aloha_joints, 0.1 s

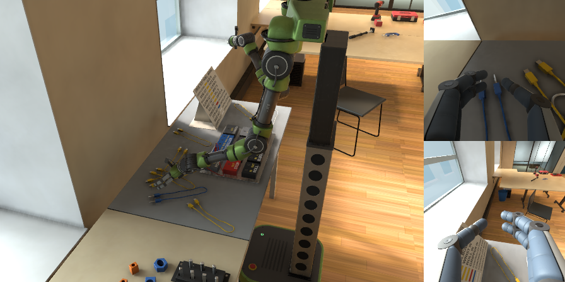R joints 38 7 126 0 -63 100, 470 -634 509, 15 -92 -35, -98 -19 9, 24, tips 0 -21 145, 12 20 147, -12 20 147. L joints 5 4 63 44 -26 42, 625 284 65, 70 44 -56, 30 -90 -33, 24, tips 0 21 145, 12 -20 146, -12 -20 146. Torso joints 838. Base. Camera -127 1641 1313, 27 -79 -55, -95 -31 -2
[0.080, 0.072, 1.103, 0.760, -0.449, 0.740, 0.19, 0.000, 0.021, 0.145, 0.012, -0.020, 0.146, -0.012, -0.020, 0.146, 0.659, 0.128, 2.206, -0.007, -1.092, 1.744, 0.19, 0.000, -0.021, 0.145, 0.012, 0.020, 0.147, -0.012, 0.020, 0.147, 0.838, 0.000, 0.000, 0.000]

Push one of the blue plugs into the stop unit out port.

[0.080, 0.074, 1.091, 0.771, -0.443, 0.727, 0.19, 0.000, 0.021, 0.145, 0.012, -0.020, 0.146, -0.012, -0.020, 0.146, 0.659, 0.128, 2.206, -0.007, -1.092, 1.744, 0.19, 0.000, -0.021, 0.145, 0.012, 0.020, 0.146, -0.012, 0.020, 0.147, 0.838, 0.000, 0.000, 0.000]
